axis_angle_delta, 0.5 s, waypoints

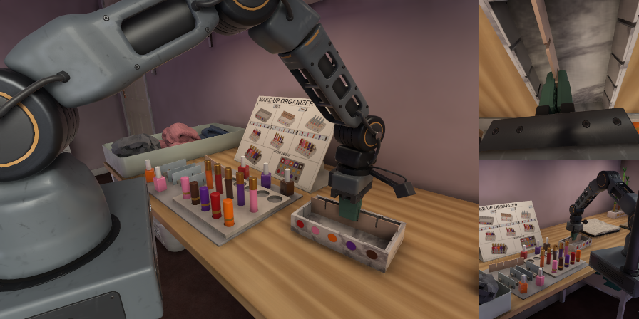R 594 8 51, 0 0 -100, -92 -39 0, 2. Base. Camera 196 -352 358, 34 88 -33, 93 -38 -5

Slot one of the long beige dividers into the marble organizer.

position: 0.0 0.0 -0.4; rotation: 0.19 -0.10 -0.98 0.5; gripper: 1.4
base: 0.0 0.0 0.0
